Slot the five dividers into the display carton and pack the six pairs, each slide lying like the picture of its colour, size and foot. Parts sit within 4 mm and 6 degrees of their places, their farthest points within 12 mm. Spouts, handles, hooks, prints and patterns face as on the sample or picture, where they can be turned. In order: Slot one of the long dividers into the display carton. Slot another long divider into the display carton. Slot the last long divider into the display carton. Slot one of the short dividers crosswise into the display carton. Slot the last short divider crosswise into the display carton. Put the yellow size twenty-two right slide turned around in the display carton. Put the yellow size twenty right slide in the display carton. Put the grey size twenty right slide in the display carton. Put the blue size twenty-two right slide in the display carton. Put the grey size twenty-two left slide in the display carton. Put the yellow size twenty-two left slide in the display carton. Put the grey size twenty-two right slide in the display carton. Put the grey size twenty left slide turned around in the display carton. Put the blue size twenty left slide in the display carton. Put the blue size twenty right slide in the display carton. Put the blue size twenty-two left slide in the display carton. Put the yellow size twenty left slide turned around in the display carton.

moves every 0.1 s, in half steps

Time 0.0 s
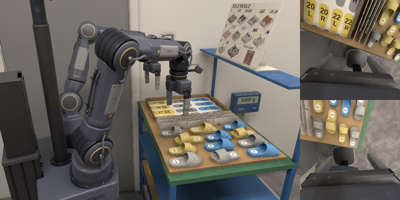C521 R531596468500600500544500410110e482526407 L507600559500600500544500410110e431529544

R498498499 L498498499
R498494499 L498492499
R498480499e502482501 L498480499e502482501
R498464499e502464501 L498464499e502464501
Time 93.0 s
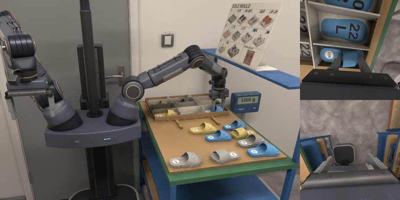C521 R407586432500600500402500482110e362516495 L610650594505600500597495524051e558557543

L499490502502500494500
L499480502504500486500
L498464499504500479500
L499452497505500473503
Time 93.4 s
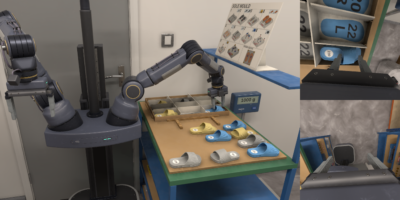C521 R407586432500600500402500482110e362516495 L610645594517599503596483524051e555551542

L502446485507500471500
L506448464505500473500
L514458433503500483500
L520472409
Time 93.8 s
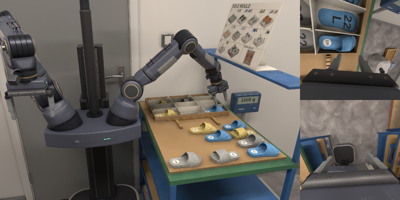C521 R407586432500600500402500482110e362516495 L613636583532594506592467523054e546539537

L522482393
L522490393
L523494396
L524498395498498499500
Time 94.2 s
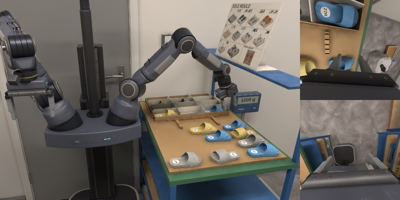C521 R407586432500600500402500482110e362516495 L618634560532595506592468523054e542536526

L524498395
L522498393501500498500
L524498392
L524498395
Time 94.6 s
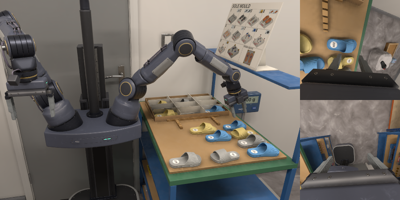C521 R407586432500600500402500482110e362516495 L624634537533594507591467523054e541537515

L524502395
L524502395
L526504396499500497500
L524506402
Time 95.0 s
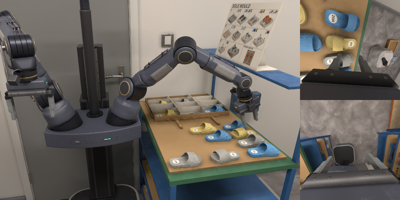C521 R407586432500600500402500482110e362516495 L630635514533594507591466523054e541543503

L523510420
L519512448
L513512473
L505508492
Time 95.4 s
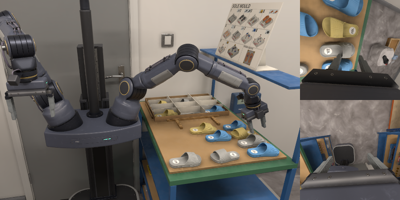C521 R407586432500600500402500482110e362516495 L634638504533594507591466523054e543549497

hold
L499500502500500500500
hold
hold
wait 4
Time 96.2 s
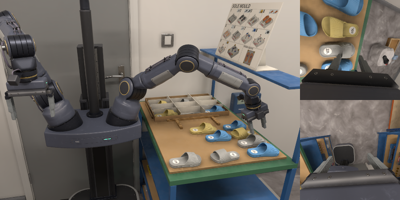C521 R407586432500600500402500482110e362516495 L634638504533594507591466523054e543550497

L498496503
hold
hold
hold
L499512502500500504500
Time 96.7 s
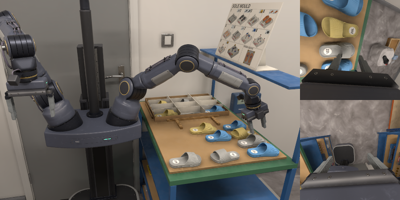C521 R407586432500600500402500482110e362516495 L634638504533594507591466523054e543550497

L501526503498500511500
L499540502494500520500
L498542499492500528500
L497538501493500533500
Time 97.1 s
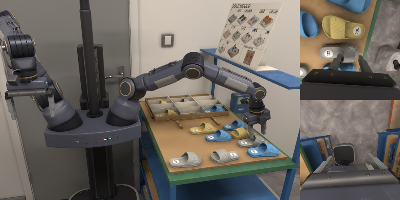C521 R407586432500600500402500482110e362516495 L634647504517599503595483524054e550558499

L497530501494500532500
L497520501494500525500
L496512502495500516479
L496504502497500508500
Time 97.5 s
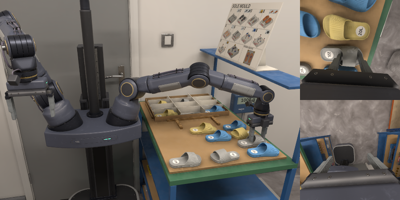C521 R407586432500600500402500482110e362516495 L634651505500600500597500525054e558570505

L497500501
hold
hold
hold
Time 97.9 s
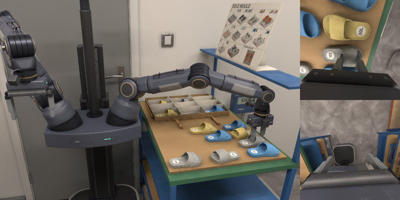C521 R407586432500600500402500482110e362516495 L634651504500600500597500525037e558571505

L497500501500500500496
hold
hold
L497490501502500494500
L494480501501500487500
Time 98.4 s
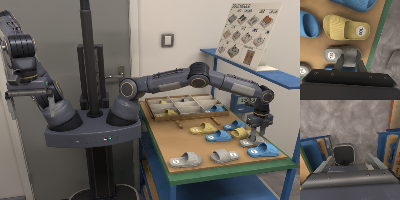C521 R407586432500600500402500482110e362516495 L634651504503600501597497525035e557570505

L494462498503500476500
L493450500506500468500
L492444502508500465500
L490444501508500465500
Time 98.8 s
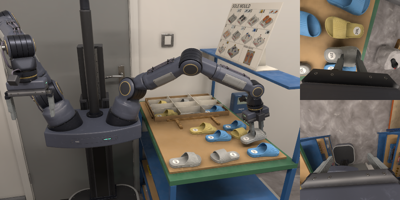C521 R407586432500600500402500482110e362516495 L632641504526596505593474524035e547554499

L486436503508500465500
L483430508506500464500
L478434519506500464500
L474444533507500467500
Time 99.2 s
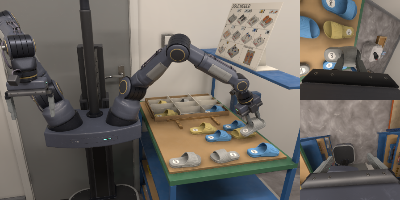C521 R407586432500600500402500482110e362516495 L629628507550586509583449522034e533539496

L462458556505500482497
L449470577501500498496
L439482592498500511508
L436494597498502518500
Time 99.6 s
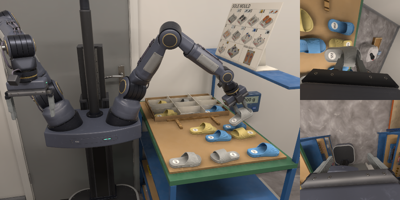C521 R407586432500600500402500482110e362516495 L618622523550586509583449521034e525528507

L440504599497502519500
L441508600497502519500
L440512599497500519500
L440512599498500522500
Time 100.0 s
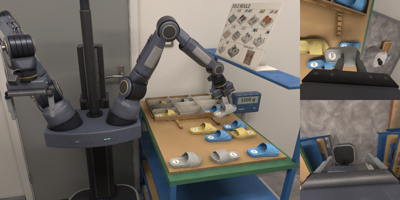C521 R407586432500600500402500482110e362516495 L605625544538592507590462521033e524522522

L441512597498502522500
L441512597495502523500
L440512599495502523500
L440512599496502521500
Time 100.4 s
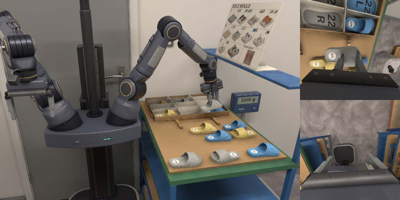C521 R407586432500600500402500482110e362516495 L593628565522598504595478521033e526523529

L440512599496502521500
L442510598497502519500
L440512602497500519500
L441516600498500518500
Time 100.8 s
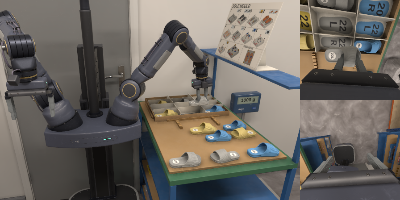C521 R407586432500600500402500482110e362516495 L580630585508600501598492520033e534528533

L442520598498502515500
L446522593498502511500
L456524574500500507500
L470524552
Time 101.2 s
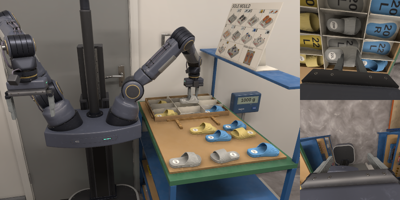C521 R407586432500600500402500482110e362516495 L570636603500600500598500520033e543536541

L482520529
L493514512500500500500
hold
hold
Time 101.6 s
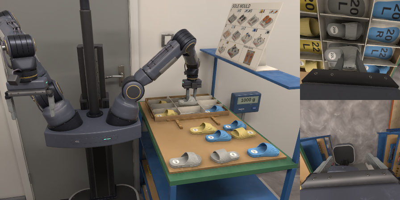C521 R407586432500600500402500482110e362516495 L569638605500600500598500519033e545539543

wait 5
L498500499
hold
hold
hold
L499512502501502498500
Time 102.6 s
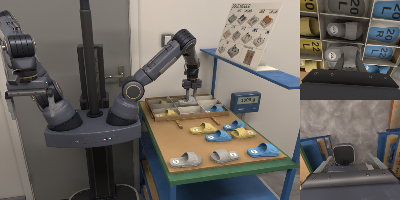C521 R407586432500600500402500482110e362516495 L569639605500600500598500520033e545539543

L499528502501504498500
L499540502501504498500
L499544502
L497540501
